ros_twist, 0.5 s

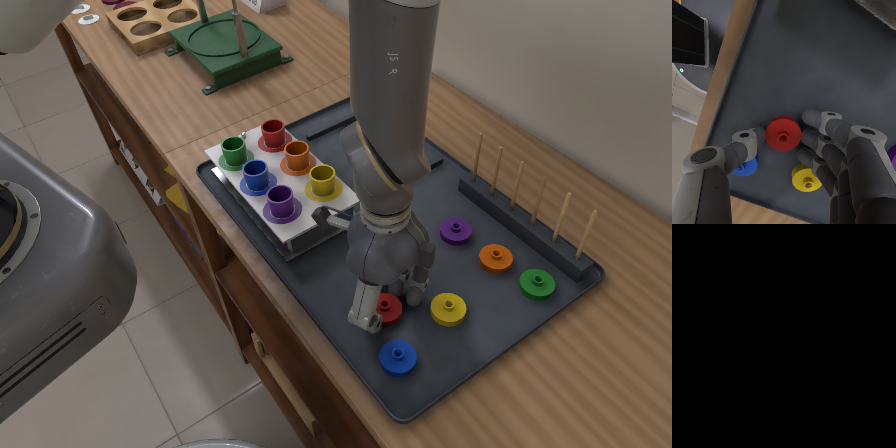R 429 -139 27, 0 0 -100, 99 15 0, 46, tips 0 -36 176, 30 32 178, 0 33 178, -30 31 178. Camera 50 -412 690, 50 47 -73, 63 -77 -6

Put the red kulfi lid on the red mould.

twist: {linear: {x: 0.002, y: 0.004, z: 0.036}, angular: {x: 0.00, y: 0.00, z: 0.00}}
gripper: {position: 0.030}
thumb: {thumb_x: 0.000, thumb_y: 0.004, thumb_z: 0.000}
index: {index_x: 0.000, index_y: -0.003, index_z: 0.000}
middle: {middle_x: 0.000, middle_y: -0.002, middle_z: -0.001}
ring: {ring_x: 0.000, ring_y: -0.002, ring_z: 0.000}
